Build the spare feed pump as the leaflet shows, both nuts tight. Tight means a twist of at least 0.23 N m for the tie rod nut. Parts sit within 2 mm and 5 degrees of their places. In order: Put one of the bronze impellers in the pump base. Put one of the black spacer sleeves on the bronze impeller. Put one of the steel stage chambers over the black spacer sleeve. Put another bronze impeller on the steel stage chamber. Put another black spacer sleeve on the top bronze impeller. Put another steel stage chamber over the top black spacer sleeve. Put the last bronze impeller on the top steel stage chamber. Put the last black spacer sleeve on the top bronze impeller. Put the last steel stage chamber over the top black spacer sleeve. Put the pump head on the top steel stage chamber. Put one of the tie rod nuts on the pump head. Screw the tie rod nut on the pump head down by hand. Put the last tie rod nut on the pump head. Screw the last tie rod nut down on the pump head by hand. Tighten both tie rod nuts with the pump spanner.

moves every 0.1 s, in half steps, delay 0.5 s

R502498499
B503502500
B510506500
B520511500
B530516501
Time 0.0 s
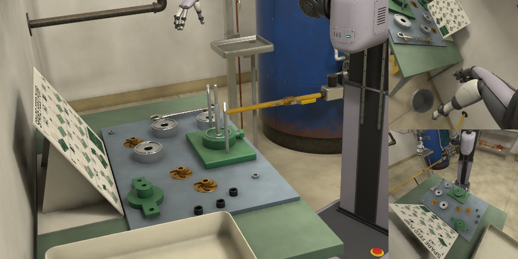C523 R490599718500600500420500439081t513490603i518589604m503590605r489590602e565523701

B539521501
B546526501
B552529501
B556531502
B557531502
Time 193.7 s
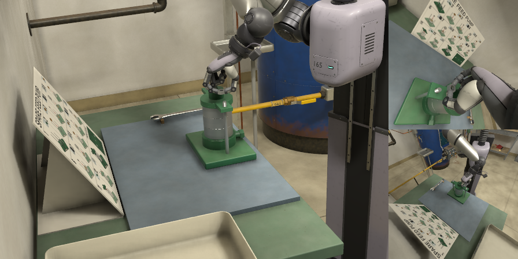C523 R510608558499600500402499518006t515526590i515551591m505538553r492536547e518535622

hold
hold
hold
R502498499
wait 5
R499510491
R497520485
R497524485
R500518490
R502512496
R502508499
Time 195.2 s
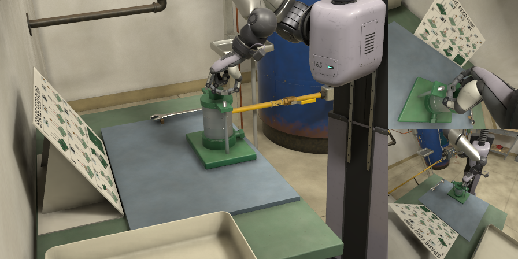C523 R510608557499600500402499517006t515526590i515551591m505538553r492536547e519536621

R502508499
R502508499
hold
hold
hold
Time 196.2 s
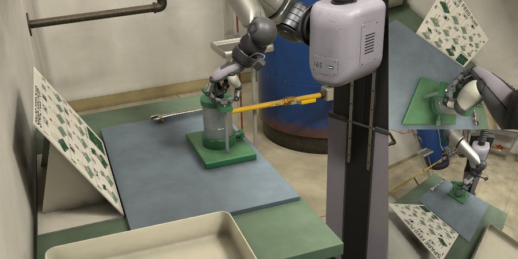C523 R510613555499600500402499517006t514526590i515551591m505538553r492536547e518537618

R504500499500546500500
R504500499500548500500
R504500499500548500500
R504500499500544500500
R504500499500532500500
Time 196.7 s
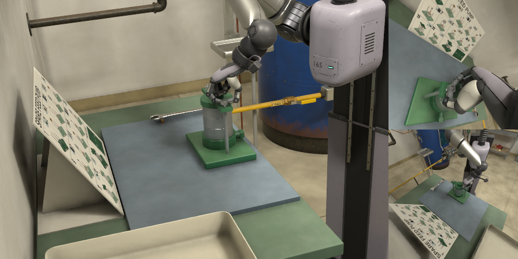C523 R510614555499600500407499538006t514526590i515551591m505538553r492536547e519538614

hold
R502500499
hold
hold
hold
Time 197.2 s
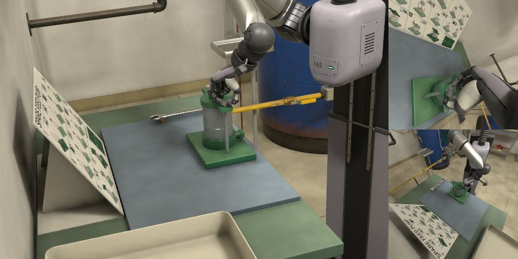C523 R510614555500600500421500562006t514526590i515551591m505538553r492536547e520539608

Rt501503499i501497499
R502498499t500501500i500499500
R502496499t500498500i500502500
Rt499497501i499503500
R503494498t499496500i499504500
Rt499493501i499508500m500499502r500499502
R507494495t499486501i498515500m500499506r500499504
R508494494t499484507i498519508m500498506r500499504
R509494492t499485507i499514508m500499506r500499505
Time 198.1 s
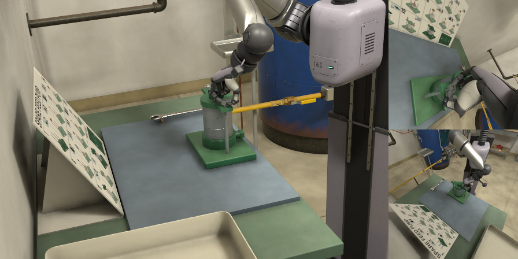C523 R510614555500600500423500564009t514524591i515553591m505538553r492536547e520539608

R509496492t500491506i500509507m500500504r500499504
R509496492m500501503r500500504
R507496493t500498502i500502501r500500502
R508494494
R508496494
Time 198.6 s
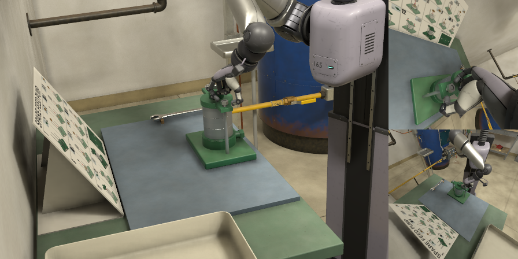C523 R511613555500600500423500564033t513509595i512572597m505536558r492534551e521539607

R510496493
R509498492
R509498492
R509498492
hold
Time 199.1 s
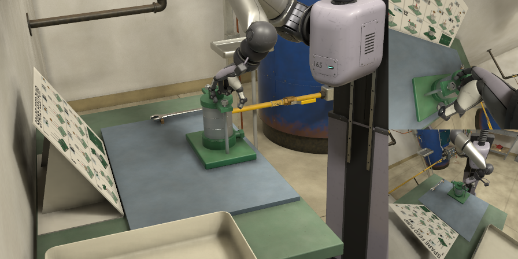C523 R512612553500600500423500564043t513501600i513577601m505537562r492534555e522539606

hold
hold
hold
R505500497
R510500493
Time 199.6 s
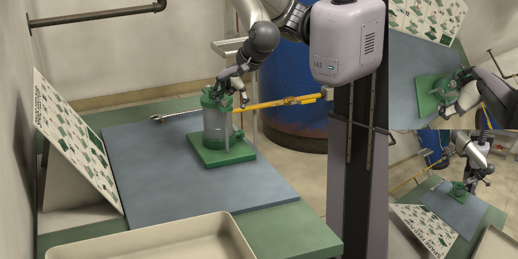C523 R514612552500600500423500564043t513501600i513578601m505537562r492534555e523539605

R518500495
R525498497
R530498498
R531498496i500497500
R528498488
R522498480i500493501
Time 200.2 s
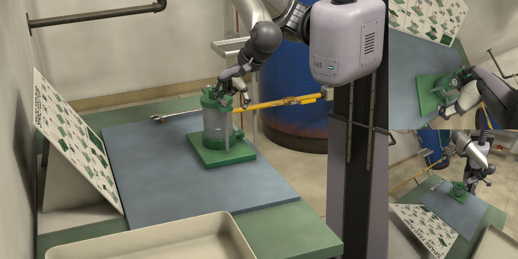C523 R515612551500600500423500564044t513501600i513578601m505537562r492534555e523539604

R512498475i501491501
R502500472i502491501
R490500475i503493501
R482500481
R477500491i502500500
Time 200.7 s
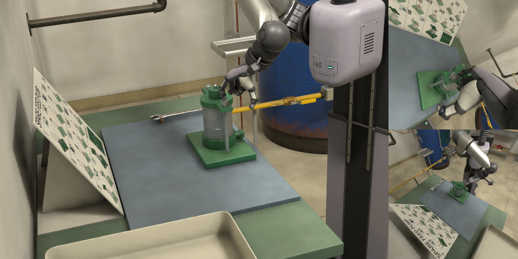C523 R520612550500600500424500564045t513502600i510582600m505537562r492534555e525539602

R480500502i500503500
R482500510i500505500
R487500516i499506500
R494500523i499506499
R502498528i498506499
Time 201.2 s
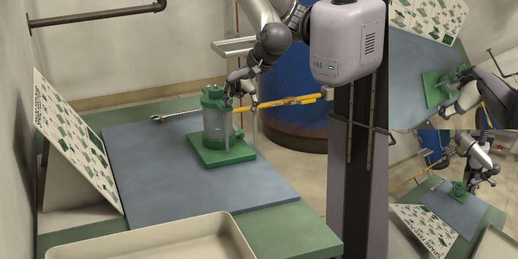C523 R518612546500600500423500564041t513501600i513572601m505537562r492534555e525540599

R511498526i497506499
R520498522i497505499
R526498514i497501500
R530498501i497497500
R526498489i498495500
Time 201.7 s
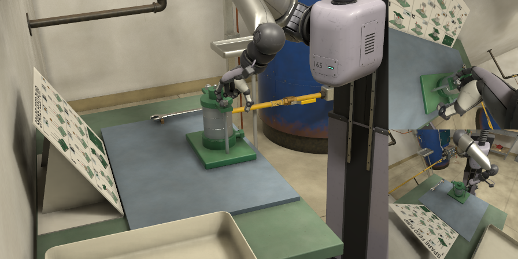C523 R515612548500600500423500564043t513501600i515577601m505537562r492534555e524540602

R521498481i499493501
R510498476i501494501
R501500473i502493501
R490500475i502493501
R480500478
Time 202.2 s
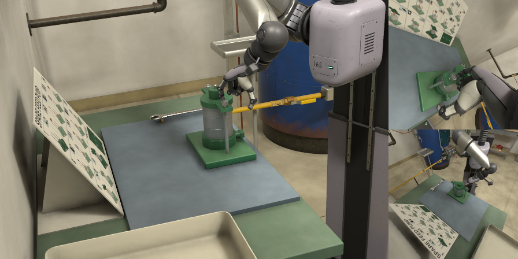C523 R519612550500600500423500564046t513502600i510583600m505537562r492534555e524539603

R475502488i502499500
R477500501i502501500
R482498512i501503500
R486498519i500505500
R494500523i499505500
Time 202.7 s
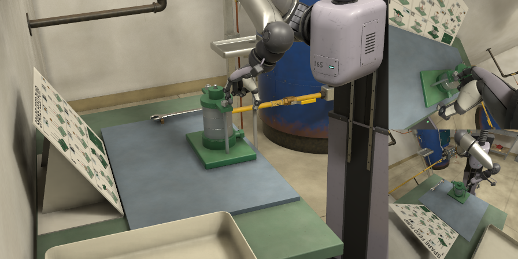C523 R519612546500600500423499564041t513501600i511574601m505537562r492534555e525540599

R503500525i499505500
R513500525i498506500
R520498522i498506499
R527498515i497503499
R529496504i497498500
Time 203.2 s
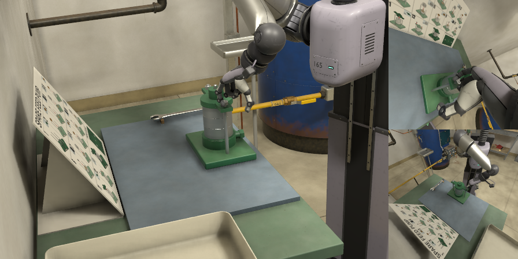C523 R515612547500600500423500564041t513501600i515574601m505537562r492534555e524540601

R528498491i497495500
R521498481i497493500
R515498475i499492501
R504498473i501491501
R494498473i502490501
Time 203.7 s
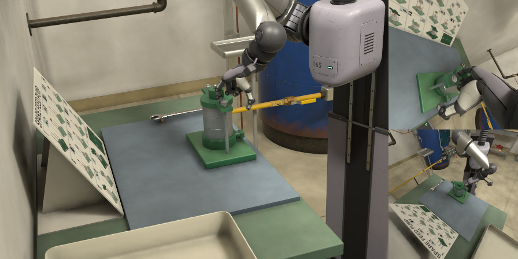C523 R518612551500600500423500564047t513501600i513585600m505537562r492534555e524539603

R482500474
R473500478i503491501
R468502488
R477502506i502500500
R488498518i501504500
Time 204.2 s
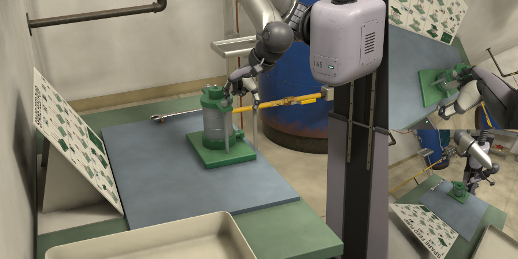C523 R521612549500600501424500565045t513501600i510581600m505537562r492534555e525540600

R497498524i500506500
R504498527i498509500
R509498528i497510500
R520498525i497509499
R529498517
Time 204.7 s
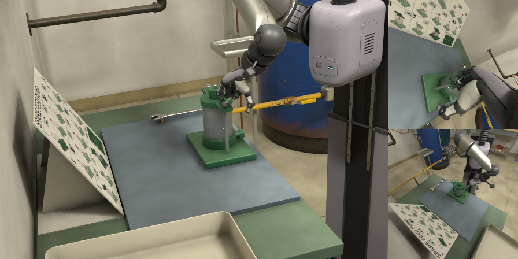C523 R516612546500600500423500564039t513501600i515570601m505537562r492534555e524541600

R531498503i496500499
R526498489i497496500
R521500481i498494501
R509500477i500494501
R502500474i502492501
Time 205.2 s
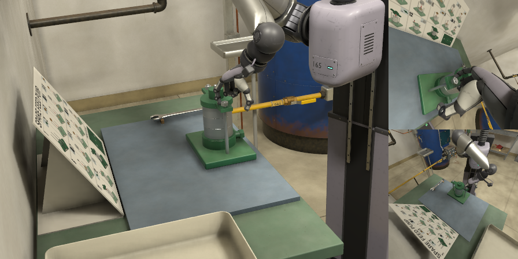C523 R517612551500600500423500564046t513501600i514584600m505537562r492534555e523539603

R492500474i502492501
R481500476i503493501
R473502485i503496501
R474502498
R481498511i501502500
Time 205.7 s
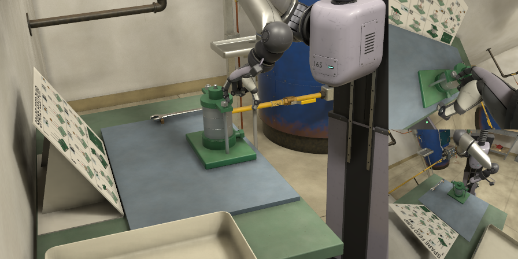C523 R520612549500600500424499565045t513502600i510581600m505537562r492534555e525540600

R488498518i500504500
R494498523i499507499
R498498528i498508499
R494498531i497509499
R490498531i497508499
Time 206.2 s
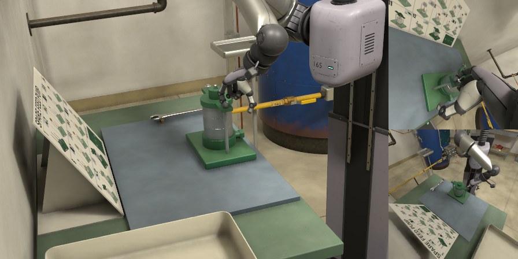C523 R516612546500600500423500564040t513501600i514571601m505537562r492534555e524541600

R493498525i497505499
Ri498501500
Ri500497501
hold
hold
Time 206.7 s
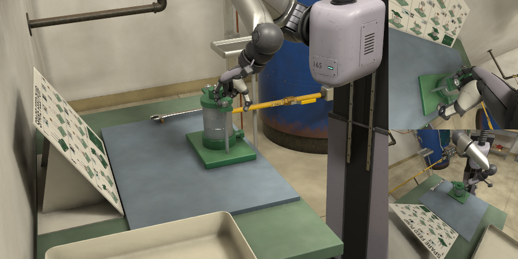C523 R514612550500600500423500564044t513502600i513580600m505537562r492534555e523540604

hold
Ri500499500
hold
hold
R507498495
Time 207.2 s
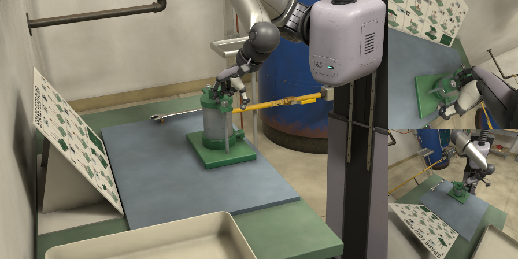C523 R513612552500600500423500564043t513501600i512578601m505537562r492534555e522540605

R513498494
R521498495
R526498499
R528498498
R528500495
R525500487i500496500
R521500481
R513498477i501493500
R504498473i502493500
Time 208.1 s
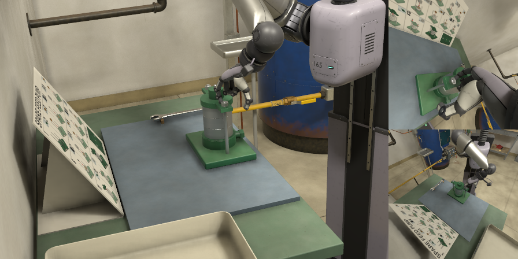C523 R516612551500600500423500564044t513501600i512580601m505537562r492534555e523539604

R492500474i503494501
R481500479
R475502488i503499501
R476500500i502501500
R481498511i501503500
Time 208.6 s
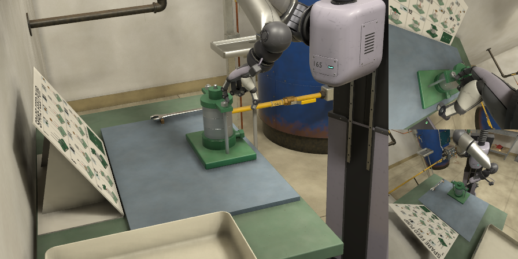C523 R520612549500600500424500565043t513501600i510577600m505537562r492534555e525540601

R485498520i500505500
R484498530i499507500
R484498540i499509500
R489498534i499509499
R496498522i498506499
